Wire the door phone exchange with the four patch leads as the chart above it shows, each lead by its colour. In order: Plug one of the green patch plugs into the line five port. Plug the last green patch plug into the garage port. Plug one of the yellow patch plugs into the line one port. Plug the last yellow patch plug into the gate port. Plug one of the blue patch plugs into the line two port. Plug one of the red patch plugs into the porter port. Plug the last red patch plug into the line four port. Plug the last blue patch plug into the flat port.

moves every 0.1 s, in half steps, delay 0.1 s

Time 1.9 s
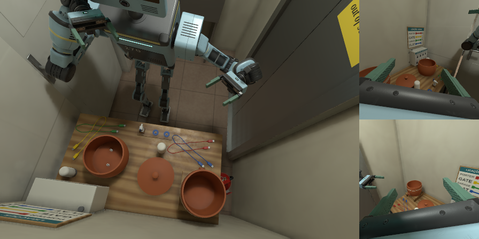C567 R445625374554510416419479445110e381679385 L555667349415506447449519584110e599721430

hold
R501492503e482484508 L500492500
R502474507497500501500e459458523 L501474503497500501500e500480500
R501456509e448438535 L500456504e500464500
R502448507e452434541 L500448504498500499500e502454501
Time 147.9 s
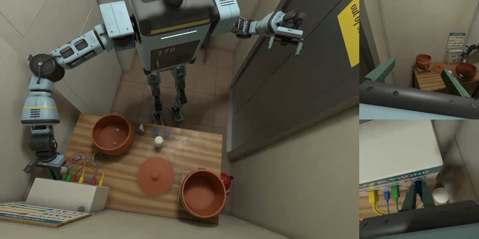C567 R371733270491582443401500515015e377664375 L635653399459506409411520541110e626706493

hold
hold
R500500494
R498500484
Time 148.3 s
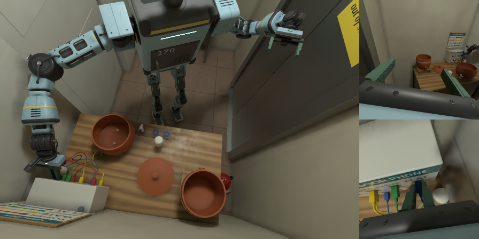C567 R371733270492582443401500515015e377664374 L635653399459506409411520541110e626706493

R498500482
hold
R497500490
R499502497496500500511
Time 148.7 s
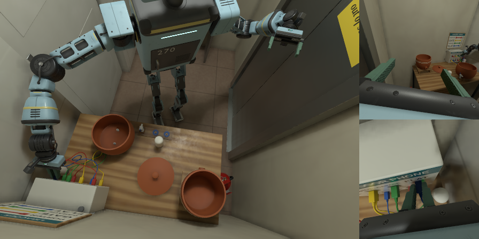C567 R371733270491583444401500515015e378664374 L635653400459506409411520541110e626706493

hold
R500502500
hold
R500494504
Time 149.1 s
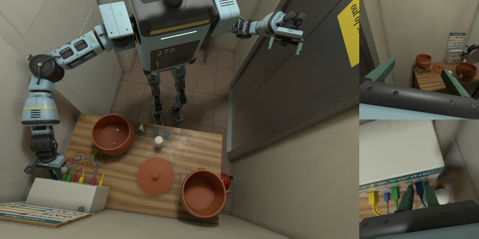C567 R371733270491582443401500515026e378664374 L635653399459506409411520541110e626706493

R503476514
R508456529500496500512
R527462553501482498500
R548480575503464497500
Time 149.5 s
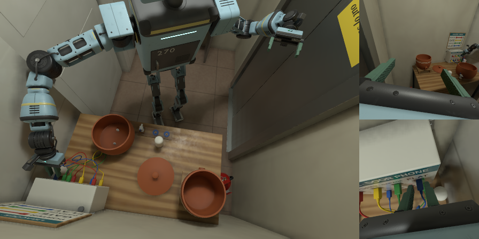C567 R372727274493582443401500512036e373660382 L635653399459506409411520541110e626706493

R562496584503454497500
R565506586503450497500
R567512588503450497500
R567512588504450495500e486486548
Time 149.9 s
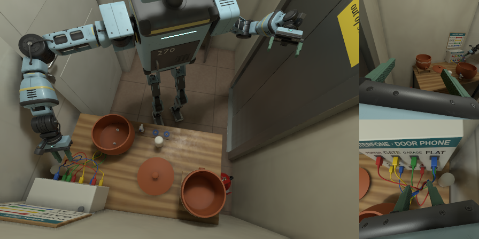C567 R385727293513583446402501478038e368654395 L635653399459506409411520541110e626706493

R500500500500500500500
hold
hold
hold
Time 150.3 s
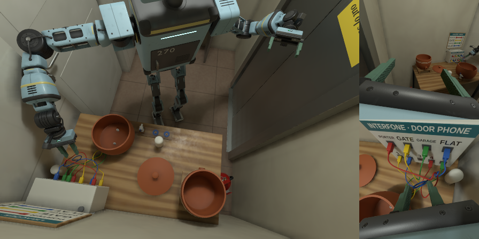C567 R387727295516583447403502474038e368654395 L635653399459506409411519541110e626706493

hold
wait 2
Re501490496 Le500500500
hold
R499502502e503488493
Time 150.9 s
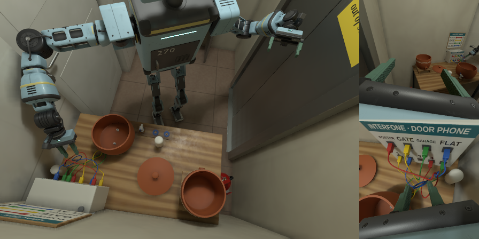C567 R387728295516583447403502474038e368652394 L635653399459506409411520541110e626706493

Re504484491
hold
R500500500e504486491
Re505476491
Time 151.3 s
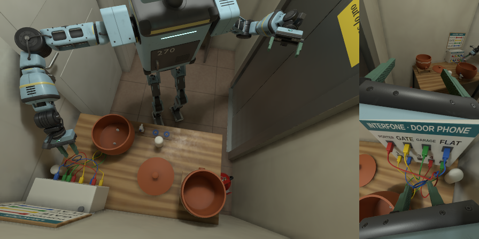C567 R387727295516583447403502474038e368649393 L635653399459506409411520541110e626706493

hold
Re505482491
Re506476490
R499502502e508478486
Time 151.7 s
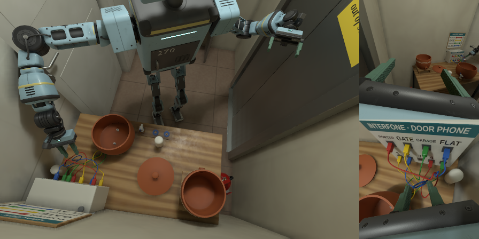C567 R388727295516583447403501474038e370645391 L635653399459506409411520541110e626706493

Re509476488
R499502502e511476483
Re513472484
R498498499e513472484
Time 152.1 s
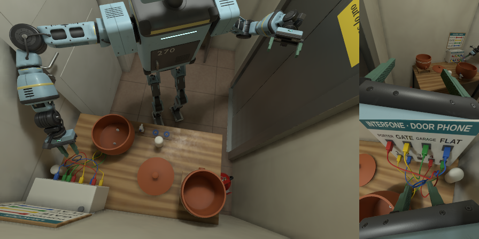C567 R387727295516583447404501474038e372639388 L635654399459506409411520541110e626706493

Re514476482
Re513478484
R499502502e515476484
R499500502501502498500e515478484
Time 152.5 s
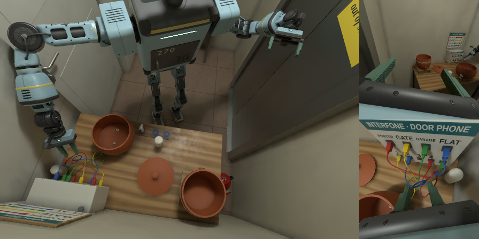C567 R387728295516583447404501474038e375634384 L635654399459506409411519541110e626706493

Re514480486
hold
Re511488487
hold
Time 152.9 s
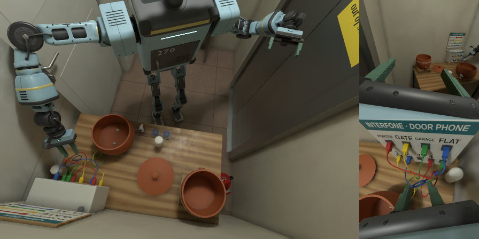C567 R387727295516583447403502474038e378630381 L635653399459506409411520541110e626706493

Re511488487
hold
Re512490485
R500502500
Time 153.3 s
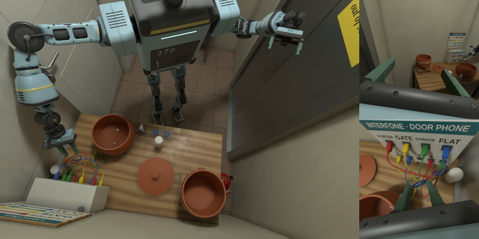C567 R387727295516583447403502474038e380628379 L635653399459506409411520541110e626706493

Re511490489
hold
Re509490493
hold
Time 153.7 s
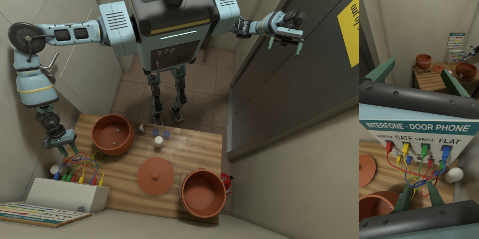C567 R387727295516583447403502474038e382626377 L635653399459506409411520541110e626706493

hold
hold
R524496522500486500500
R548490547501470498500
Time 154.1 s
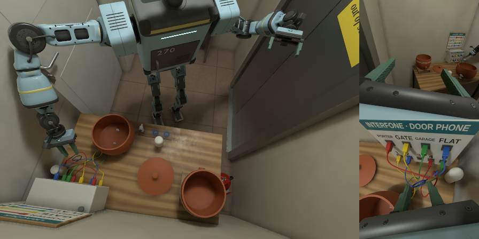C567 R389727297518583447405502470038e382625378 L635654399459506409411519541110e626706493

R565486566501460496500
R573488578503452497500
R572496584504450495500
R567502586504450495500
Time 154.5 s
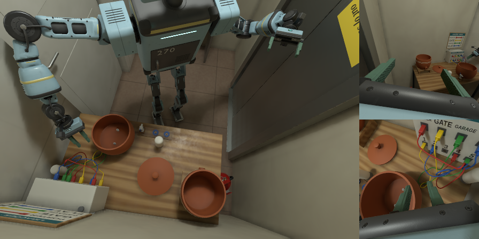C567 R404725313536583458420505440038e378623388 L635653399459506409411520541110e626706493

R562512589503450497500
R557518591505450498500
R555522595505450498500
R553522596505450498500
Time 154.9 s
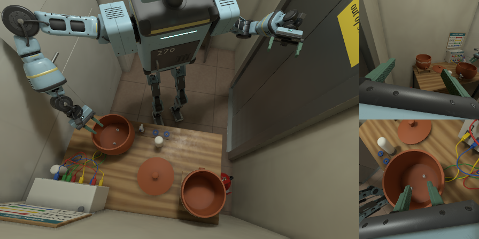C567 R417729333550584477448508415038e375624392 L635653399459506409411519541110e626706493

R551522595505452498500
R547522589503454497500
R538518573503462497500e502504488
R525512551503474499500
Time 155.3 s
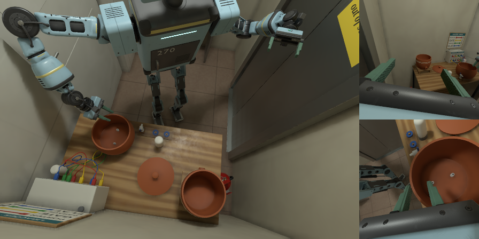C567 R427734352555583498479511403038e375625392 L635653399459506409411520541110e626706493

R513506527502486501500
hold
hold
hold
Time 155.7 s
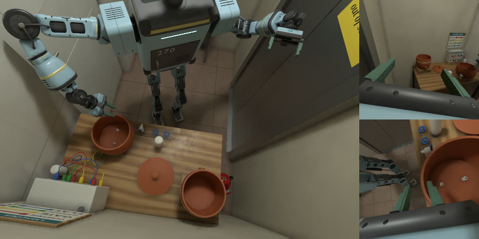C567 R429734355555584502485512402038e375625391 L635653399459506409411520541110e626706493

hold
R507518498501502498494
R515536499
R520542499
R522540500
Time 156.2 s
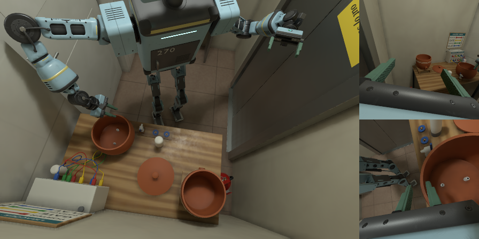C567 R431740355556583502485512402032e374631387 L635653399459506409411519541110e626706493

R519534501
R513526501
R506514500
hold
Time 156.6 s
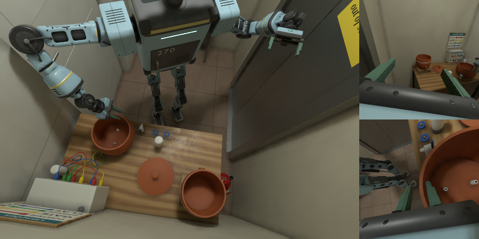C567 R435746355556583502485512402032e374637385 L635653399459506409411519541110e626706493

hold
R500500500500500500468
hold
hold
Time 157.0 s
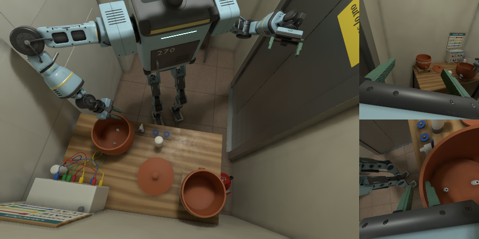C567 R435746355556583501484512402016e374637384 L635653399459506409411520541110e626706493

hold
R502500505
hold
R503500503
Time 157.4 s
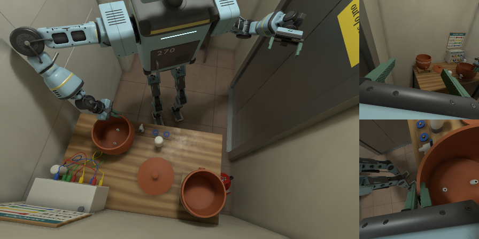C567 R435747355556583503484514402008e374637384 L635653399459506409411520541110e626706493

R501498492
R501494477
R498494454
R495496440
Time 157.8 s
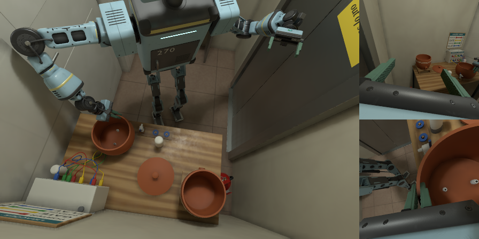C567 R435746351556583504485515402008e374639383 L635653400459506409411520541110e626706493

R495496436
R493496431
R493496429e499530491
R495498431491500501500
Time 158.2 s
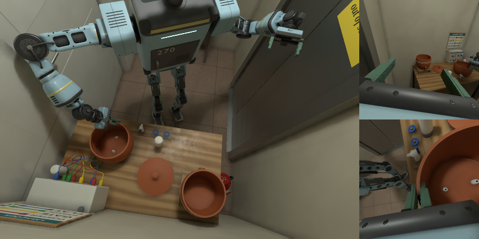C567 R434746340556583505485516402008e374645382 L635653400459506409411520541110e626706493

R497500441
R495500453
R495500468
hold
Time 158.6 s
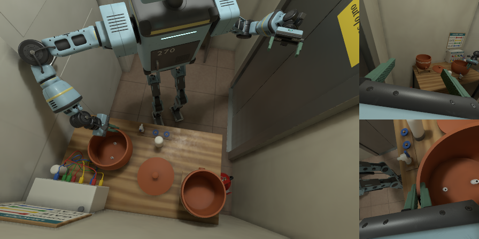C567 R433747333556583504485515402008e373653382 L635653400459506409411520541110e626706493

hold
hold
hold
R493500484
R489500483494500500524
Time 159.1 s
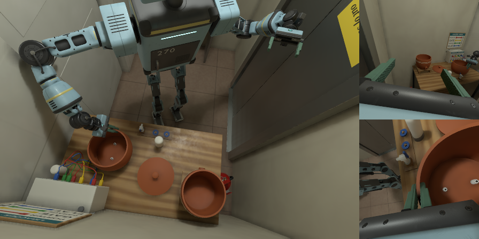C567 R433747332556583504485515402008e373653382 L635653400459506409411520541110e626706493

hold
hold
R499502497
R500498500
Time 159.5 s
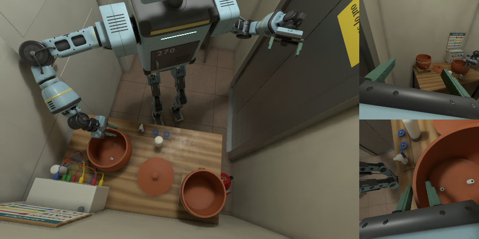C567 R431747330556583502485512402032e372653383 L635653399459506409411520541110e626706493

R498484499
R496468499
R494452500
R493444502500500500518
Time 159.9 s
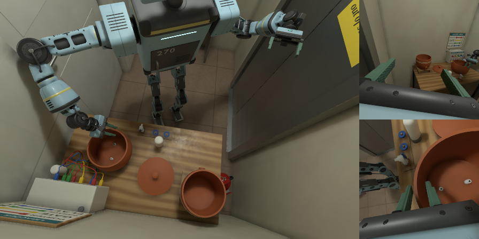C567 R431740330556583501485512402032e374644382 L635653399459506409411519541110e626706493

R493442502
R497444503500504500500
R504446506496516500500
R511448511489530500500
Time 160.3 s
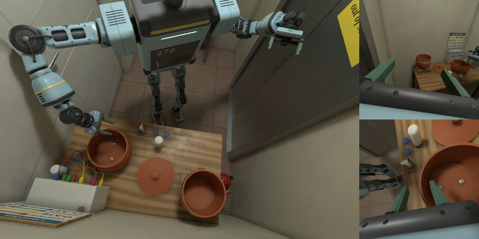C567 R430728331555583497479510403050e376631385 L635653399459506409411519541110e626706493

R512450513487536499500
R511454515487536499500
R509464510490528498500
R506474507492518499500
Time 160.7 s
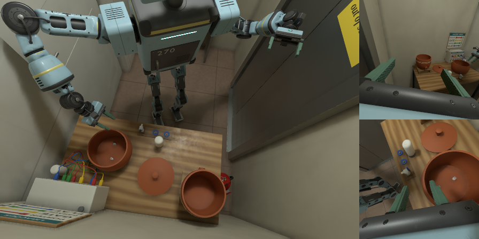C567 R432718334553582477457502410050e378617394 L635653399459506409411520541110e626706493

R503488503496510499500
hold
hold
hold
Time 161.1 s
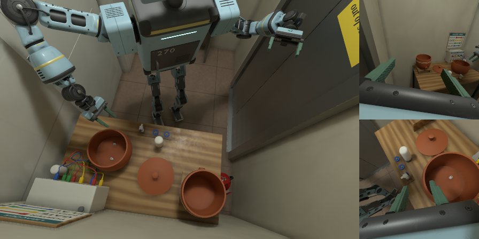C567 R433716334552581471451500413050e378616396 L635654399459506409411519541110e626706493

hold
hold
hold
hold
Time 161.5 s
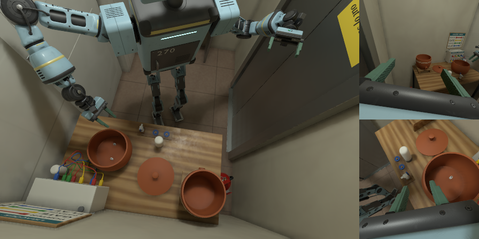C567 R433716334552581471451500413050e378616396 L635653399459506409411519541110e626706493

hold
hold
hold
hold
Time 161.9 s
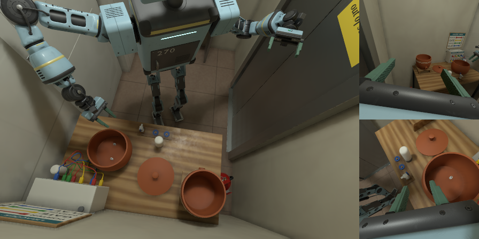C567 R433716334552581471452500413050e378616396 L635653399459506409411519541110e626706493

done
